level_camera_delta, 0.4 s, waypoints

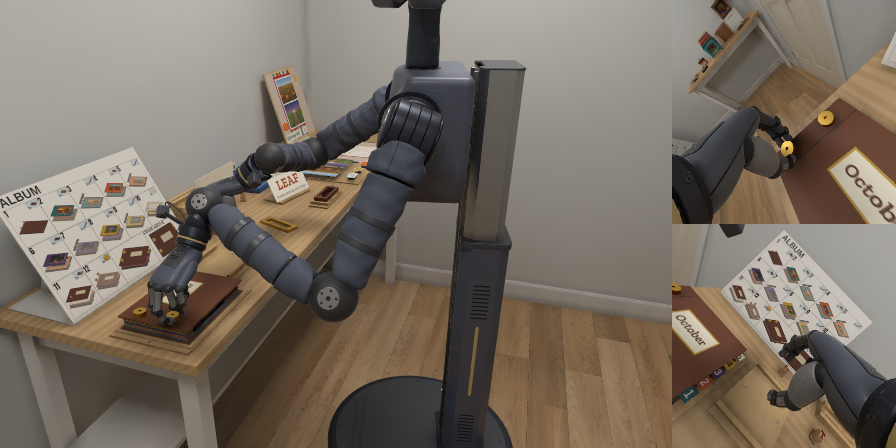R -303 512 1169, -24 97 0, -97 -24 0, 56, tips 15 11 124, 24 82 125, 6 82 125, -10 40 66, -21 39 60. L -326 574 883, 0 100 0, 50 0 87, 18, tips 15 -30 124, 24 -62 125, 6 -62 126, -9 -40 58, -21 -40 53. Base. Camera 1436, 0 40 92, 100 1 0

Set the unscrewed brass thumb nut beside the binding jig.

R500500500500500500501t500500500i500500500m500500500l500500499 L477489517500522500485t501489497i499505499m500505498r499499499l500499499 B500500500
